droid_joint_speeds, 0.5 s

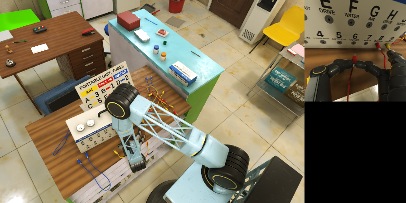R joints -17 74 8 126 45 -76 88, 601 65 45, 74 -39 -55, -36 -92 16, 4, tips 0 -18 159, 30 98 175, 0 9 160, -30 109 170. Torso joints 781. Base. Camera 147 449 1303, 36 -47 -80, -70 -71 9

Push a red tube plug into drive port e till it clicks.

[0.04, -0.38, 0.07, 0.09, -0.15, 0.29, -0.21, 1.00, 0.000, -0.014, 0.011, 0.000, -0.011, 0.005, 0.000, 0.021, 0.019, 0.000, -0.016, 0.008, 0.000, 0.000, 0.000, 0.000]
